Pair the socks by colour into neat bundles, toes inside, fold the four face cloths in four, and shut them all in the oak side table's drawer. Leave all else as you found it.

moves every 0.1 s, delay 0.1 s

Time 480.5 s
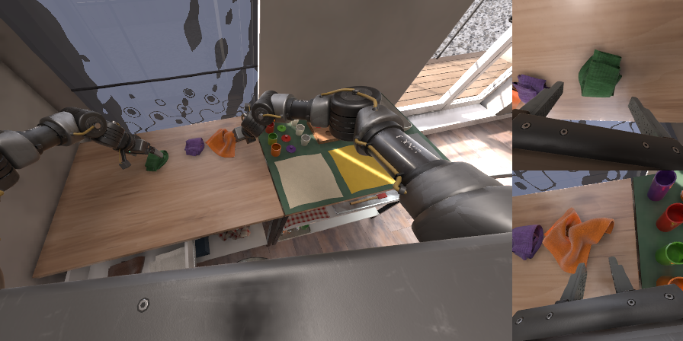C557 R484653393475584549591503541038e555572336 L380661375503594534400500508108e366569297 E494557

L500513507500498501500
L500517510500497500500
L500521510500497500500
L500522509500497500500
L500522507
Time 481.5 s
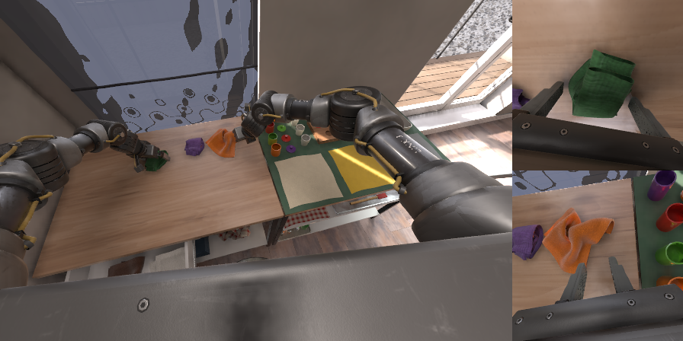C557 R484653393475584549591503541038e555572336 L380677381501594534400500503108e379580304 E494557

hold
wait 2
L500500500500500501492
hold
L501499500500500500500
hold
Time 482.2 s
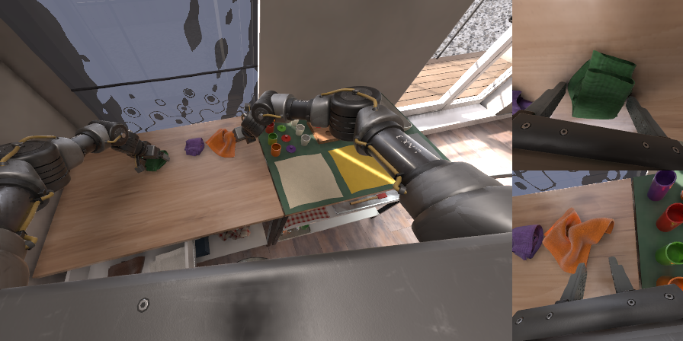C557 R484653393475584549591503541038e555572336 L380677381500594534400499503100e379580304 E494557

L500500500500500500490
hold
hold
hold
L500499499500500500491
hold
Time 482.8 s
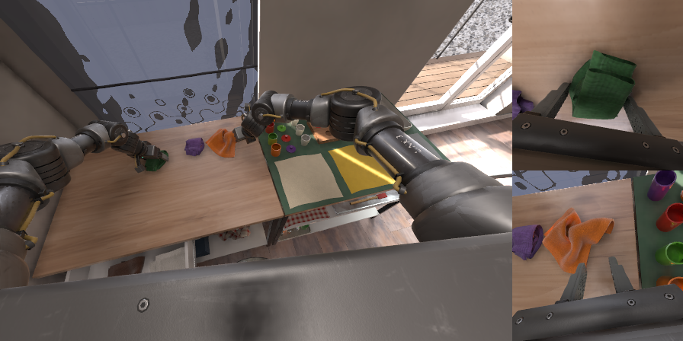C557 R484653393475584549591503541038e555572336 L380677381500594534400499503083e379580304 E494557

hold
hold
L500500500500500500490
hold
hold
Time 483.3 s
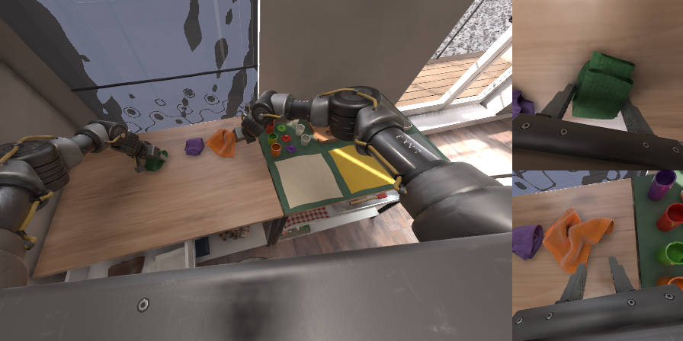C557 R484653393475584549591503541038e555572336 L380677381500594534400499503071e379580304 E494557

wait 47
L500500500500500500490
hold
hold
L501500500500500500492
L501500500500500500490
L500500500500500500503
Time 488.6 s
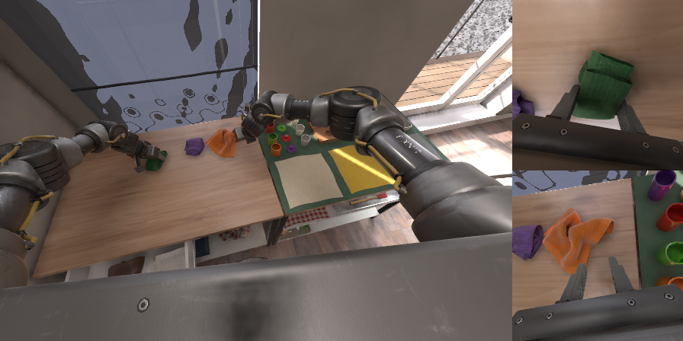C557 R484653393475584549591503541038e555572336 L380677381500594534400499503052e379580304 E494557

hold
hold
hold
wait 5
L500499500500500500493
hold
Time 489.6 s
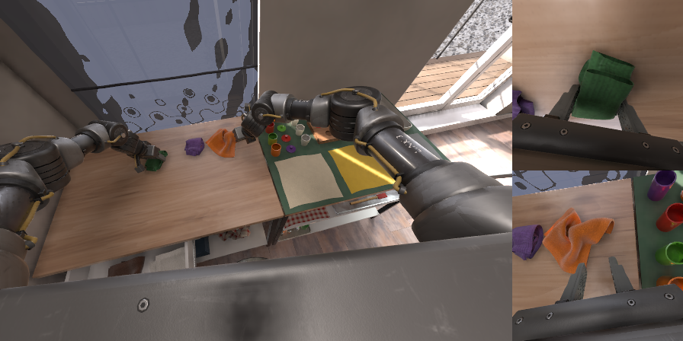C557 R484653393475584549591503541038e555572336 L380677381500594534400499503060e379580304 E494557

hold
hold
L500500500500500500497
hold
hold
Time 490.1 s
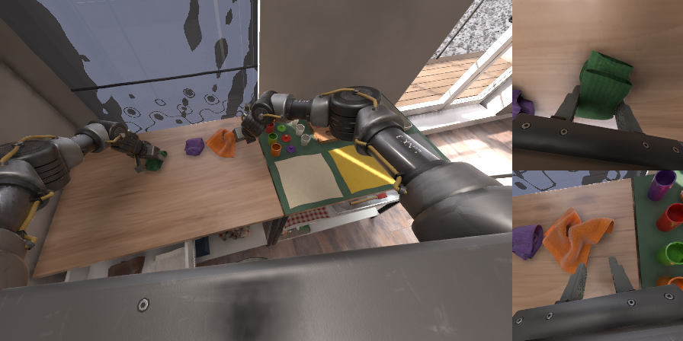C557 R484653393475584549591503541038e555572336 L380677381500594534400499503051e379580304 E494557

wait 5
L500497499
L500494498
L500490498
L501488498501500499500
L501486498
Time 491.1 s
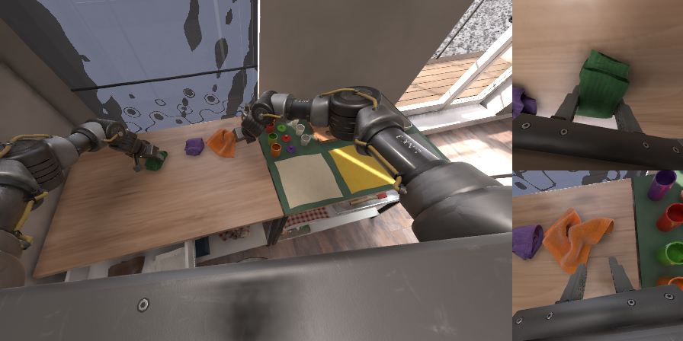C557 R484653393475584549591503541038e555572336 L380674381501594534400500503051e376578303 E494557

L500486497
L501488497
R500500500 L500492498
hold
hold
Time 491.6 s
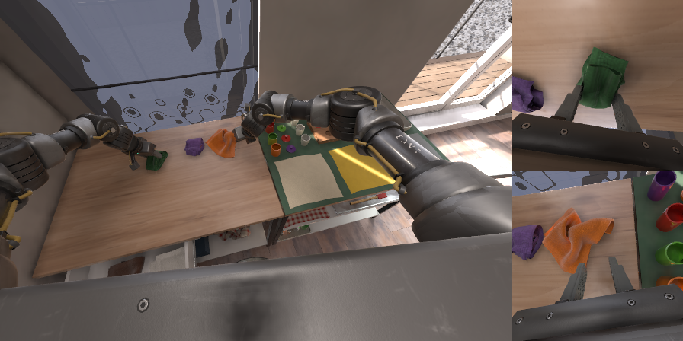C557 R484653393475584549591503541038e555572336 L380669380501594535400500503051e373575301 E494557

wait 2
L500498499500499500515
L500495499499499500516
L499493500498500500500
L500493500497500500500
L500493500497500500500
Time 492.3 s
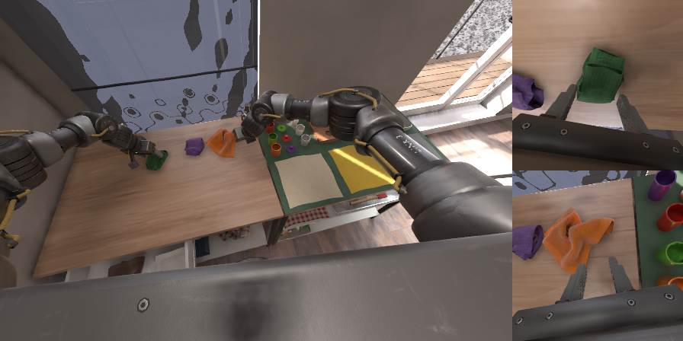C557 R484653393475584549591503541038e555572336 L380667380501594533400500503067e373573302 E494557

L500492500496500500495
L500492500496500500500
L500493499496500500489
L500496499496500500500
L500498500496500500473
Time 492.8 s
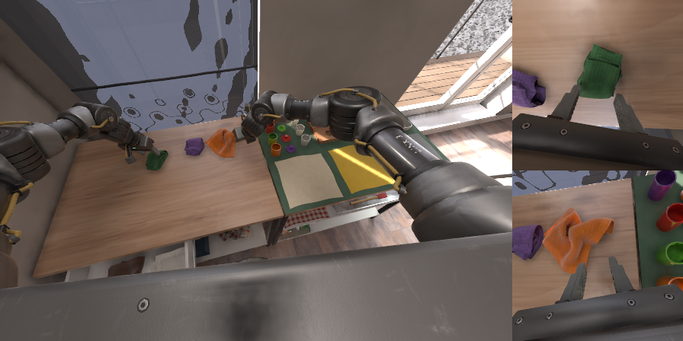C557 R484653393475584549591503541038e555572336 L380664379501596527400500503056e376571305 E494557

L499501501
L499503501
L499503500
hold
hold
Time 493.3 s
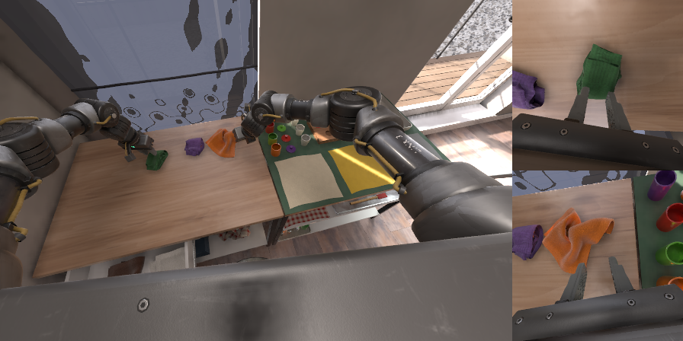C557 R484653393475584549591503541038e555572336 L379664380501597524400500503029e379571307 E494557

hold
L501503500
L501506501
L501510501
L501511502500501501500
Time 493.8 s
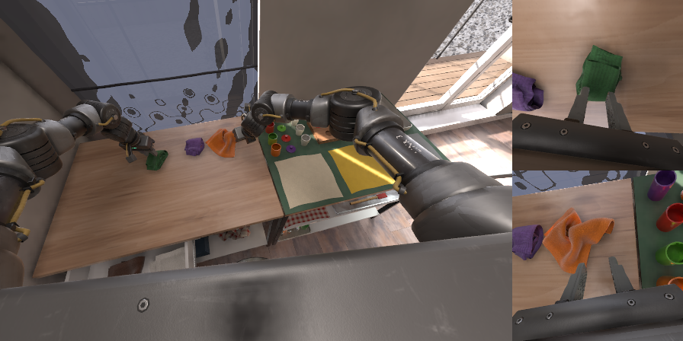C557 R484653393475584549591503541038e555572336 L379667380501597524400500502029e380573308 E494557

L501512501
L501509501
L500505500
hold
hold
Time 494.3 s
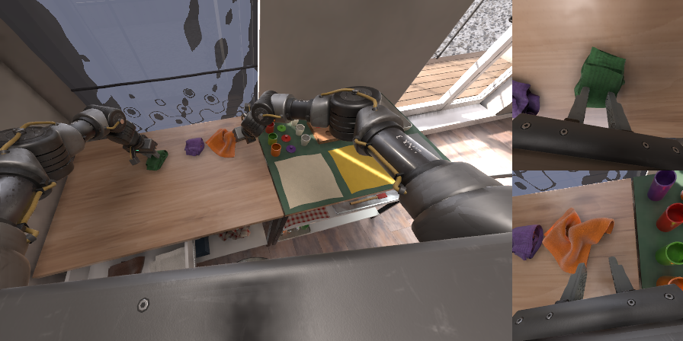C557 R484653393475584549591503541038e555572336 L380671380500597524400499503029e383575309 E494557

hold
L500501500
L500502500
L500502500
hold
hold
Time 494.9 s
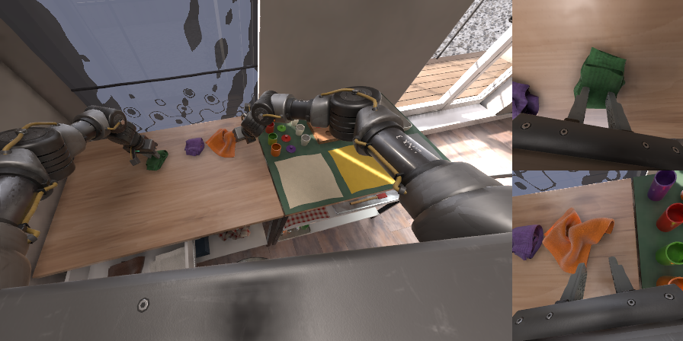C557 R484653393475584549591503541038e555572336 L380671381500597524400499503029e384576309 E494557

L500501500
L500502500
hold
L500501500
hold
hold
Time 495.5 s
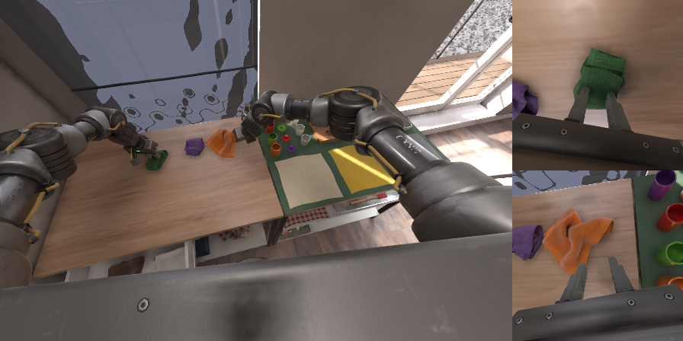C557 R484653393475584549591503541038e555572336 L380672381500597524400500503029e384576309 E494557

L500500499
hold
hold
L500501500
L500502500
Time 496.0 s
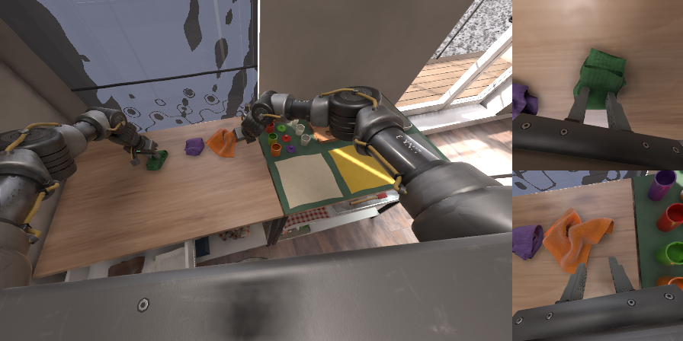C557 R484653393475584549591503541038e555572336 L380672381500597524400499503029e384576309 E494557

L501502500
hold
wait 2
L500501500
L500503500
hold
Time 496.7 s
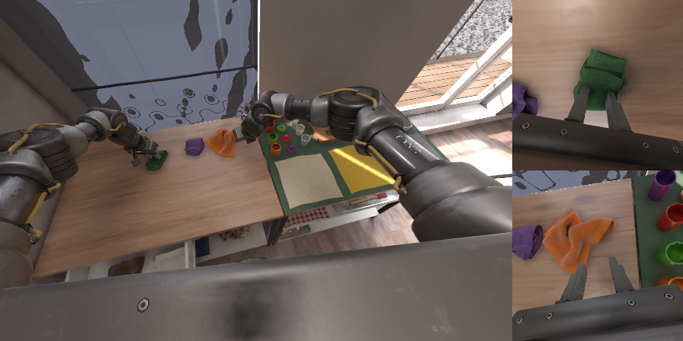C557 R484653393475584549591503541038e555572336 L380673381500597524400500503029e385577309 E494557

hold
hold
L500501500
L500502500
hold
L500501500
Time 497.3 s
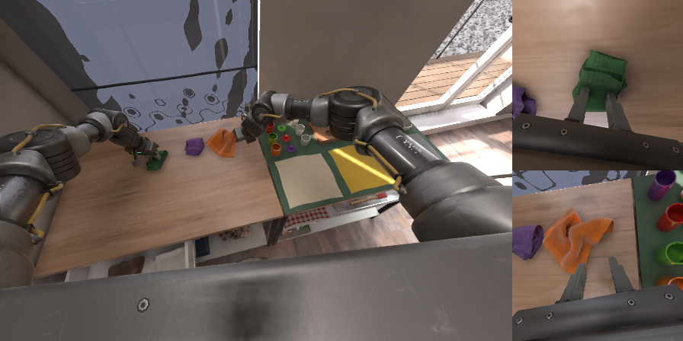C557 R484653393475584549591503541038e555572336 L380674381500597524400500503029e385578309 E494557

hold
hold
L500500497500498499500
L500500494500496499500
L500500489499493499500
L500500485498491499500
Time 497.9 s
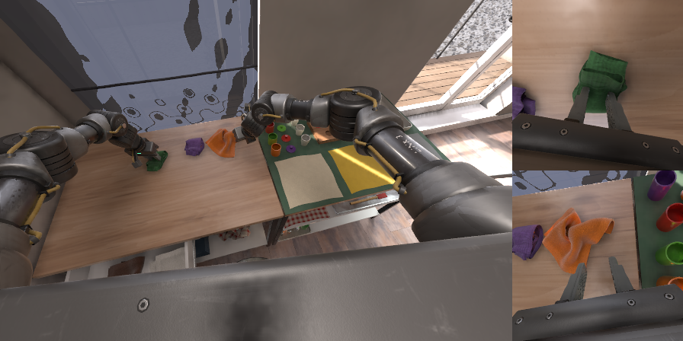C557 R484653393475584549591503541038e555572336 L380674378500597524400500498029e382577307 E494557

L500501481497489498500
L500500478497487497500
L500500476497486497500
L500500476497485498500
L501501476497486498500
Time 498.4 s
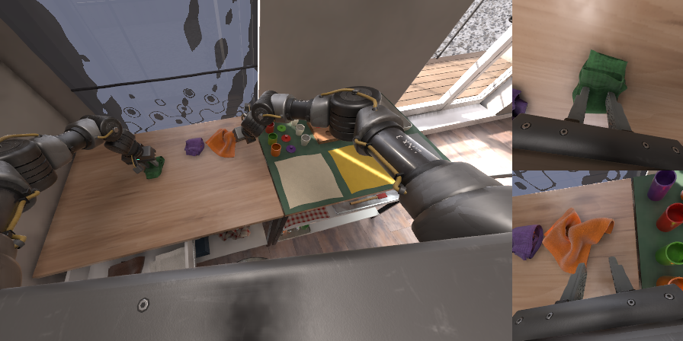C557 R484653393475584549591503541038e555572336 L380674367499598519403504475029e373577301 E494557

L501500476497486497500
L501501475497486497500
L501500475497485497500
L501500475497485497500
L500500475496486497500
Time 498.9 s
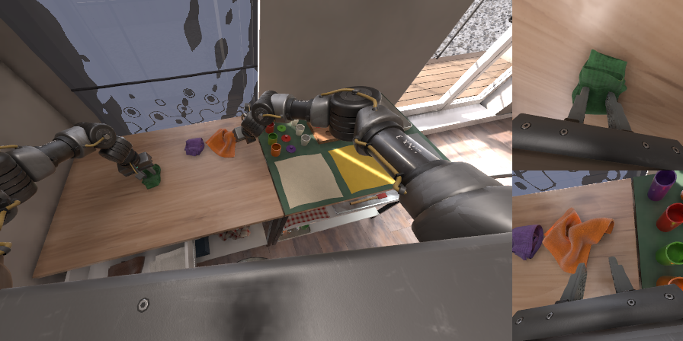C557 R484653393475584549591503541038e555572336 L380674355499599514413506451029e365578293 E494557

L501501475497486498500
L501501475497486499500
L501501474498485499500e488499486
L501500474498485498500
L500500473498485498500
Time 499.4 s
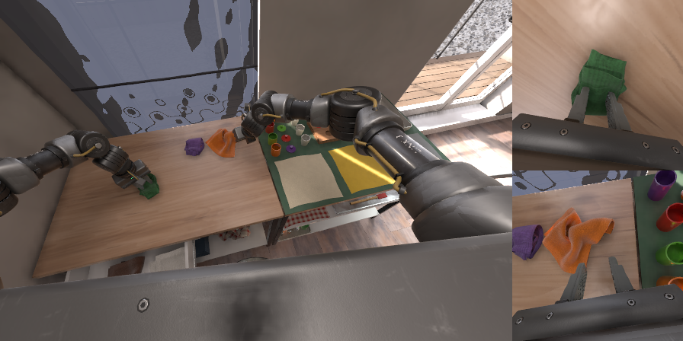C557 R484653393475584549591503541038e555572336 L380674342499600509429506430029e359578285 E494557

L500500474498485499500
L501501474498485499500
L501501474498486499500
L501500473498486499500
L501500474498486499500
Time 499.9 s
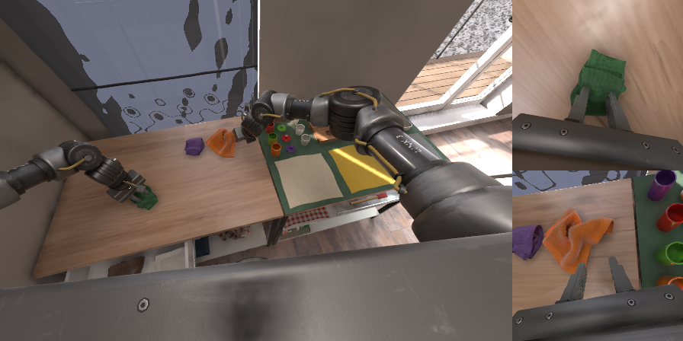C557 R484653393475584549591503541038e555572336 L380674329499600506449505414029e354579277 E494557

L501501476499487499500
L501501480499489499500
L501500485499492499500
L500500491499495499500
L500500495499497500500
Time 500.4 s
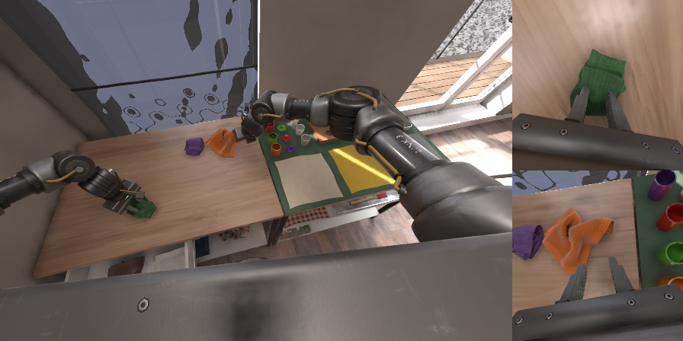C557 R484653393475584549591503541038e555572336 L381674320499600505465504406029e351578271 E494557

hold
L501500500500500500500
L500500500
hold
hold
hold
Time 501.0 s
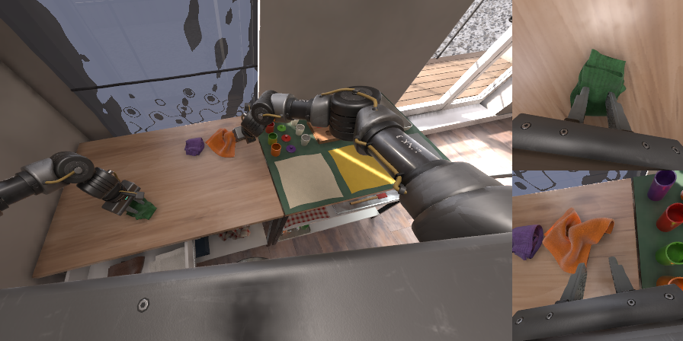C557 R484653393475584549591503541038e555572336 L381674319499600504466504406029e351578271 E494557

L500501497500499500500
L500501494500497500500
L500500490499494500500
L500500487499492499500
L500500483499490499500
L499500480499489500500
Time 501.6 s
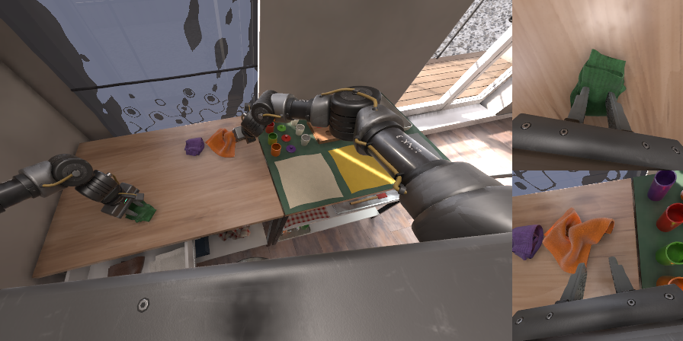C557 R484653393475584549591503541038e555572336 L381674315500600503475503403029e349578267 E494557

L500500479499488500500
L500500479499488499500
L500500479499488499500
L500501479499488499500
L500500479499488499500
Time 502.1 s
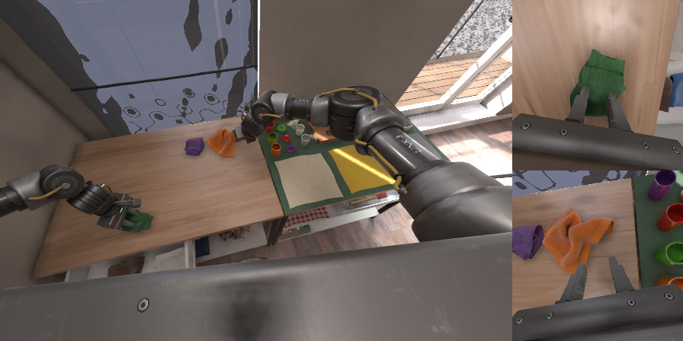C557 R484653393475584549591503541038e555572336 L380674304500600502496502400029e346577260 E494557

L500500479499488500500
L500500479499488500500
L501501479499489499500
L501500479499492499500
L501500479499495500500
